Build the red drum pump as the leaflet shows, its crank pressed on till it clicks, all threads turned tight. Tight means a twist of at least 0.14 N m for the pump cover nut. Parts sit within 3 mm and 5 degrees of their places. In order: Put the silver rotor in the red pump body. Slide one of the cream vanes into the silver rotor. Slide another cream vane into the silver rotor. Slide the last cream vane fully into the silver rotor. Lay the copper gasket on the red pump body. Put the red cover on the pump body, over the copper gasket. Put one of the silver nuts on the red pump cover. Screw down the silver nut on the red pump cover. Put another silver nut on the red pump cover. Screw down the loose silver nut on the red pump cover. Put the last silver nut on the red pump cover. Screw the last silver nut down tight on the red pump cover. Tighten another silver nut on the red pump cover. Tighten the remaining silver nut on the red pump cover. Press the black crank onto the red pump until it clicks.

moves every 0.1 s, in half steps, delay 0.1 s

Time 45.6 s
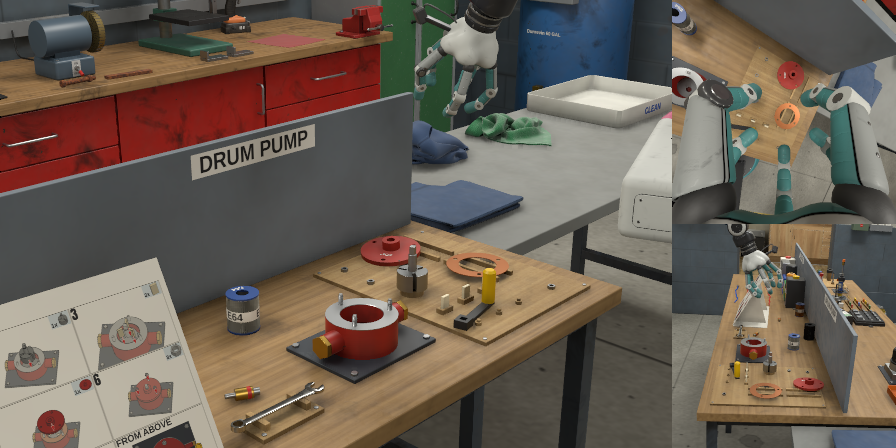C521 R549598672470588536592516536074t500448647i541487647m524533647r476533647l459487647e618479588

Rt500511499i488503499m493490499r507490499l512503499
Rt500511499i494502499m496495499r504495499l506502499
R504498498t500511500i494502500m497495500r503495500l506502500
Rt500512500i496501500m498497500r502497500l504501500
R504498500i499500500m500499500r500499500l502500500
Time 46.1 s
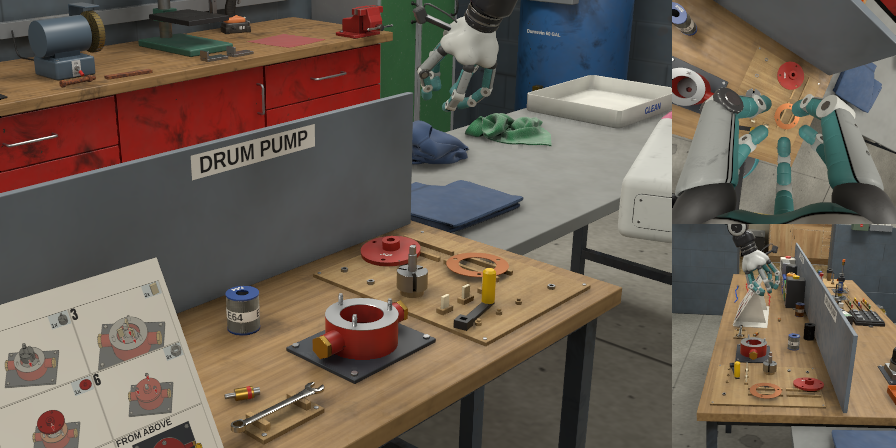C521 R549598672470588536592516536045t500464646i527491647m516522647r484522647l472491647e618479588

Rt500510496i484505493m490487493r510487493l516505493
Rt500501500i499501500m499499500r501499500l501501500
Rt500502501i501500501l499500501
R502500500t500508497i492503496m495493496r505493496l508503496
R502508500t500500501i503499501m502503501r498503501l497499501e500510500
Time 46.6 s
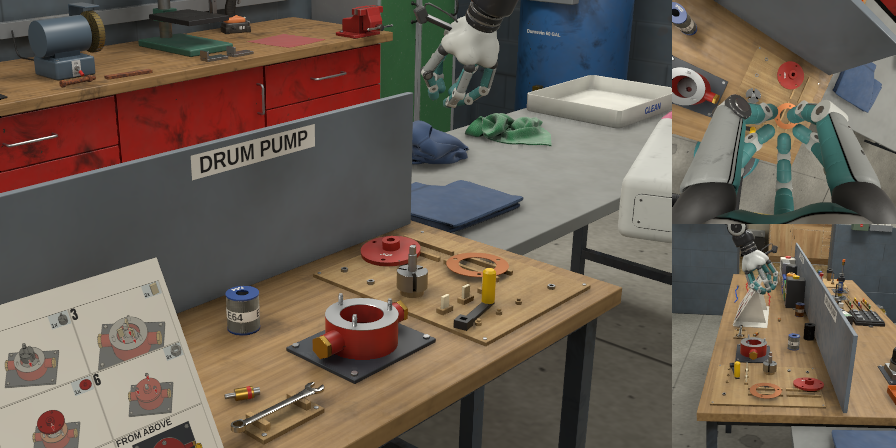C521 R549598672470588536592516536029t500474646i521493645m512517645r488517645l479493645e618479587

R502520500t500499501e500524500
R502532498e502534498
R502540500e500540500
R502548500e496544504
R502550500e496544506
